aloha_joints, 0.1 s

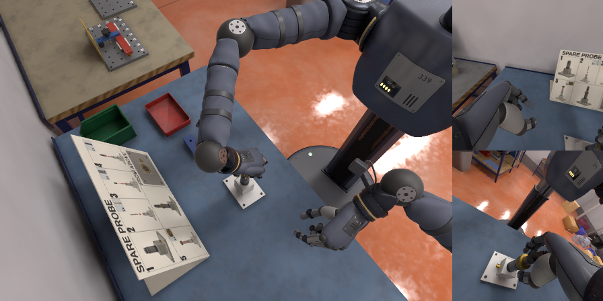R joints 92 26 -104 70 128 -98 -122, 509 -148 971, 0 0 -100, -96 29 0, 38, tips 15 20 124, 24 73 125, 6 73 125, -10 40 66, -21 39 59. L joints 65 43 -66 126 -146 80 -67, 534 66 1054, 25 -56 -79, -92 -40 0, 15, tips 15 -26 125, 15 -67 125, 6 -44 75, -10 -40 66, -21 -39 60. Torso joints 719. Base. Camera 768 80 1723, -30 -37 -88, -76 65 -1
[1.138, 0.742, -1.158, 2.205, -2.548, 1.398, -1.169, 0.15, 0.015, -0.026, 0.125, 0.015, -0.067, 0.125, 0.006, -0.044, 0.075, -0.010, -0.040, 0.066, -0.021, -0.039, 0.060, 1.610, 0.457, -1.817, 1.214, 2.230, -1.714, -2.126, 0.39, 0.015, 0.020, 0.124, 0.024, 0.073, 0.125, 0.006, 0.073, 0.125, -0.010, 0.040, 0.066, -0.021, 0.039, 0.059, 0.719, 0.000, 0.000, 0.000]

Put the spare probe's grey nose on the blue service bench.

[1.139, 0.741, -1.154, 2.205, -2.545, 1.402, -1.171, 0.15, 0.015, -0.027, 0.124, 0.015, -0.067, 0.125, 0.007, -0.044, 0.075, -0.010, -0.040, 0.066, -0.021, -0.039, 0.060, 1.624, 0.605, -1.820, 1.340, 2.317, -1.456, -1.758, 0.39, 0.014, 0.021, 0.125, 0.024, 0.073, 0.125, 0.006, 0.073, 0.125, -0.010, 0.040, 0.066, -0.021, 0.039, 0.059, 0.718, 0.000, 0.000, 0.000]
